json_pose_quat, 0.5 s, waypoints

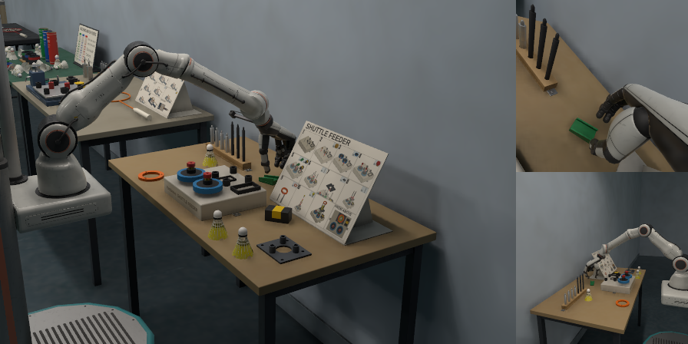R 809 -91 71, 0 -2 -100, 94 33 -1, 49, tips 21 31 176, 34 101 178, 9 102 177, -14 57 93, -30 56 84. Base. Camera -409 -1990 875, 49 80 -35, 86 -52 0
{"arm": {"position": [0.809, -0.091, 0.071], "rotation": [0.004, 0.580, 0.815, -0.008], "gripper": 0.049, "thumb": [0.021, 0.031, 0.176], "index": [0.034, 0.101, 0.178], "middle": [0.009, 0.102, 0.177], "ring": [-0.014, 0.057, 0.093], "little": [-0.030, 0.056, 0.084]}, "base": [0.000, 0.000, 0.000]}

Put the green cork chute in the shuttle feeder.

{"arm": {"position": [0.808, -0.090, 0.037], "rotation": [-0.001, 0.585, 0.811, 0.001], "gripper": 0.051, "thumb": [0.022, 0.030, 0.176], "index": [0.034, 0.102, 0.178], "middle": [0.009, 0.103, 0.177], "ring": [-0.015, 0.057, 0.094], "little": [-0.030, 0.056, 0.085]}}
